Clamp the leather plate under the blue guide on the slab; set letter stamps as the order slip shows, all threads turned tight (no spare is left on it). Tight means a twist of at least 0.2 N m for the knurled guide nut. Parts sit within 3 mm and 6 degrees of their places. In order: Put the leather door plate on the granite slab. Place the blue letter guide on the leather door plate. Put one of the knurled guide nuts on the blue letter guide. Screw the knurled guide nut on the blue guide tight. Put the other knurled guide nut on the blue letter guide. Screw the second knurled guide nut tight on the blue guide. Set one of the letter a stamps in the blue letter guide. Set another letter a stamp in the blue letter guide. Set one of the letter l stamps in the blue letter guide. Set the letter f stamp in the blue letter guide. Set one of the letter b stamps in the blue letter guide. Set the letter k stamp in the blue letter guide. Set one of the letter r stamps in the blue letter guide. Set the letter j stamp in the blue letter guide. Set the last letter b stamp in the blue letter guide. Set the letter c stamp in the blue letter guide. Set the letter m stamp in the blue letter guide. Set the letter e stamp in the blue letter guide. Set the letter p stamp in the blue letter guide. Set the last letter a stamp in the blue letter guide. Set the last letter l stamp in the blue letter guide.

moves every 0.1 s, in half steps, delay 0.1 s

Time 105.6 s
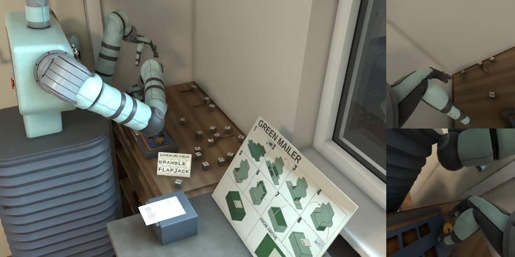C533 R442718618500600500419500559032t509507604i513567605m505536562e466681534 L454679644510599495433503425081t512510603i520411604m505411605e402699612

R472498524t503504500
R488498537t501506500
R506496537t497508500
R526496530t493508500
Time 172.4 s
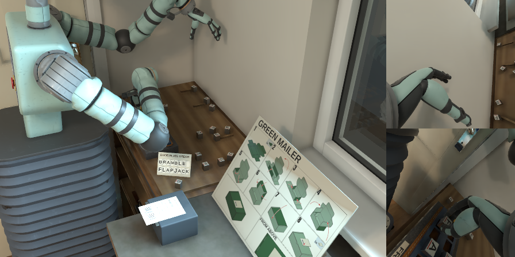C533 R446714607500600501461499592014t513525604i520552605m505551605e471683516 L510651632511598519402507520081t512510603i520411604m505411605e433660645

hold
hold
R498498500500496502500
R498502500497488504500
R498506500497486504500
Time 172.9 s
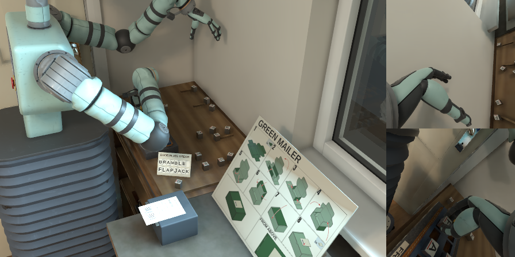C533 R446715608499600500459499591014t513525604i520552605m505551605e471683517 L510651632511598519402507520081t512510603i520411604m505411605e433660645

R498508500
R498510500
R498508500
R498504498
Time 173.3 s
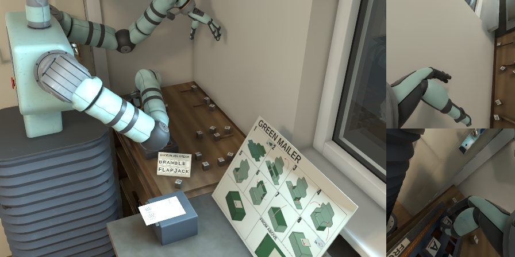C533 R446717608497600499454500589014t513525604i520552605m505551605e471683517 L510652632511598518402507520081t512510603i520411604m505411605e433660645

hold
Rm500492497
hold
Rt501514496i499493498m500493498
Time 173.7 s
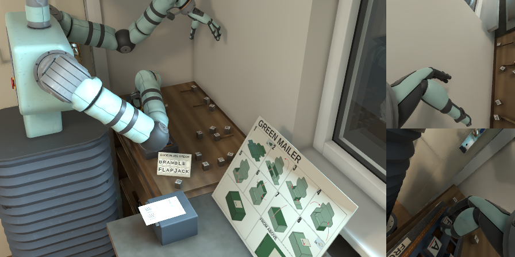C533 R446718608497600499454499589014t513525604i520552605m505551605e470683517 L510651632511598519402507520081t512510603i520411604m505411605e433660645

Rt500506499i499497499m500497499
Rt500499500i500501500m500500499
Rt500499500m500501500
Rt500499500i500502500m500502500
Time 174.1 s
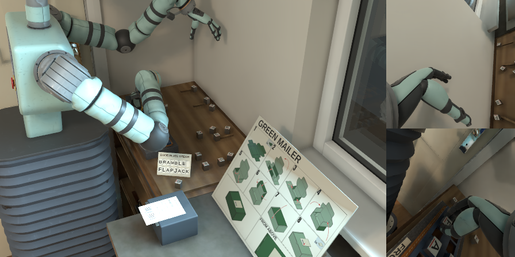C533 R446718608497600499454499589016t513523605i520553605m505551605e470683517 L510651632511598518402507520081t512510603i520411604m505411605e433660645

Rt500498500i500503500m500503500
Rt500496500i500505500m499506500
Rt500494500i500506500m500511500
Rt500497500m500513501
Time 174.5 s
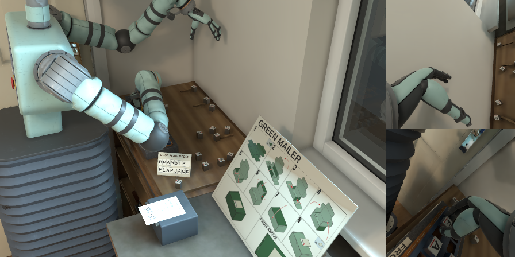C533 R446718607497600499454499589022t513520605i520557605m505552604e470683517 L510651632511598519402507520081t512510603i520411604m505411605e433660645

Rm500513501
Rm500510501
hold
hold
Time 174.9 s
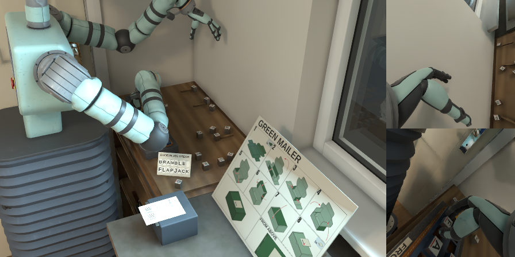C533 R446718607497600499454499589030t513518605i520560605m505562605e470683517 L510651632511598519402507520081t512510603i520411604m505411605e433660645

hold
Rm500505501
R500484502m500504501
R502468498
R510468477500506498500m500501501
R518478452500514498500m500497500
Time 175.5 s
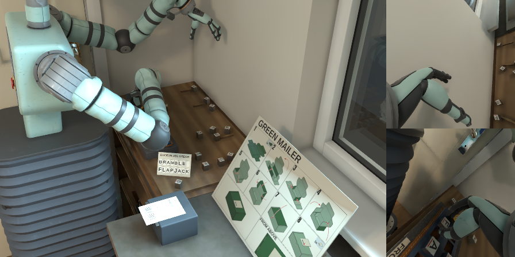C533 R446715607497600499454500589033t513518605i520560605m506566606e472682517 L510652632511598518402507520081t512510603i520411604m505411605e433660645

R530488424500520500500m500495500
R542492401500524500500e499498392
R545492392500526500500e488494381
R548494390500528500500e483484378
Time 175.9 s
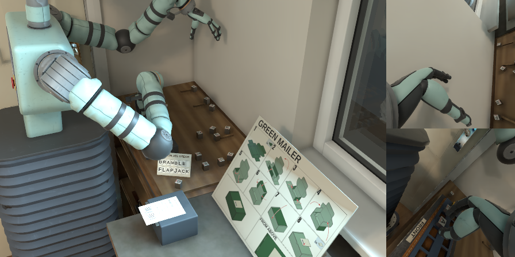C533 R453712592498600500467499595031t513518605i520560605m505562606e473681500 L510652632511598518402507520081t512510603i520411604m505411605e433660645

R548494390498528500500e478474379
R546494390498528498500
R548494390498528498500
R548494390498528500500
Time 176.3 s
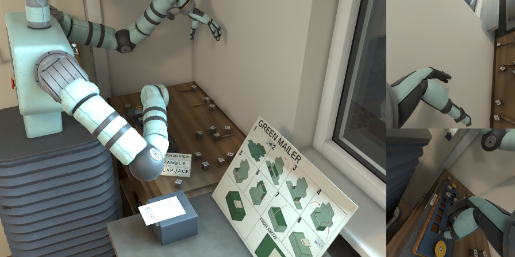C533 R464711568499600501488499599030t513518605i520560605m505561606e468676473 L510652632511598518402507520081t512510603i520411604m505411605e433660645

R545496392498528500500
R545498392498528498500e445434410
R547500392498528498500e443430422
R547504394498528500500e449426435
